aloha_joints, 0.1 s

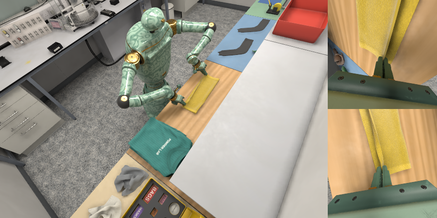R joints 83 63 -93 126 -141 56 -38, 484 -185 32, 42 38 -83, 89 1 45, 4. L joints 100 33 -114 127 82 -114 54, 472 176 34, 52 27 -81, -84 0 -54, 2. Torso joints 245. Base. Camera 900 -785 1054, -42 38 -82, 79 60 -12
[1.754, 0.577, -1.997, 2.223, 1.431, -1.994, 0.947, 0.02, 1.451, 1.101, -1.625, 2.197, -2.455, 0.981, -0.662, 0.04, 0.245, 0.000, 0.000, 0.000]

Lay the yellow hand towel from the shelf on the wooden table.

[1.744, 0.571, -2.027, 2.257, 1.387, -2.037, 1.027, 0.00, 1.399, 1.134, -1.624, 2.260, -2.606, 0.960, -0.578, 0.00, 0.245, 0.000, 0.000, 0.000]
